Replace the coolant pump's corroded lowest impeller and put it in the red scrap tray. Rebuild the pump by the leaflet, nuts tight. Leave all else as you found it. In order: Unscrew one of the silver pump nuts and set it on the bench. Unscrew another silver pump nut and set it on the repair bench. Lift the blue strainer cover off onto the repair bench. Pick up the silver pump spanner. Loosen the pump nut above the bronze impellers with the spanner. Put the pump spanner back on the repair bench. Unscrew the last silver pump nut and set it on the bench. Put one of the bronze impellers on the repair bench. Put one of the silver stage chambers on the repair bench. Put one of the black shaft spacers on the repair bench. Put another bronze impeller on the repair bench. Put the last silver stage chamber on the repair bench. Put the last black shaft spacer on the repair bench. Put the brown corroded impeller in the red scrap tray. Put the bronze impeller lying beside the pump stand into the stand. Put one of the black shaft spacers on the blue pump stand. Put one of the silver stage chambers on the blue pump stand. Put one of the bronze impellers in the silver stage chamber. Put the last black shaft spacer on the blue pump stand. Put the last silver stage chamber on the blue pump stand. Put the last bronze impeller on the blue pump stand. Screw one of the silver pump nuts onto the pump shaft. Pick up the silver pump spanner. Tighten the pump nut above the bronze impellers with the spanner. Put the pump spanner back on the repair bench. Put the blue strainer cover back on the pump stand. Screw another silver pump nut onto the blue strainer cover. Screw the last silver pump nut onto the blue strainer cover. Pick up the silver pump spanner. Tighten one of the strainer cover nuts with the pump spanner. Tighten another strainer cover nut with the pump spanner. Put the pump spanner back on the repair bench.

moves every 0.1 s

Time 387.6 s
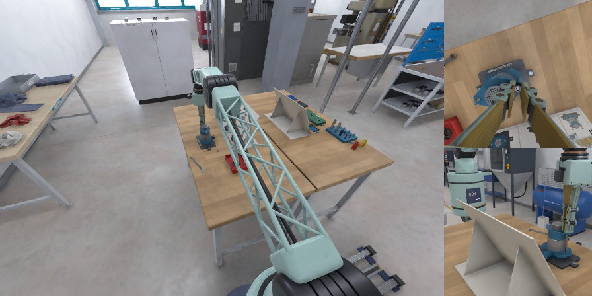C541 R463675523500600500519500598012e497569412

R500500500500540500500
R500500500500536500500
R500500500500527500500
R500500500500517500500
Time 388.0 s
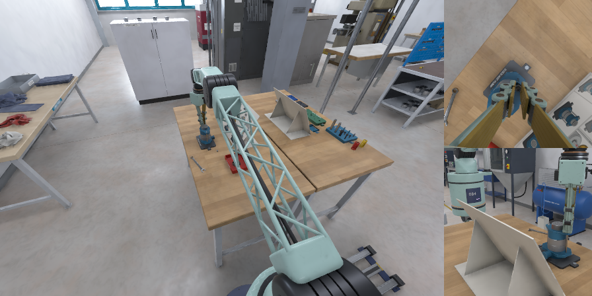C541 R463675523500600500563500578012e497568412

R500500501500507500500
R500500500500501500510
R500500500500500500505
hold
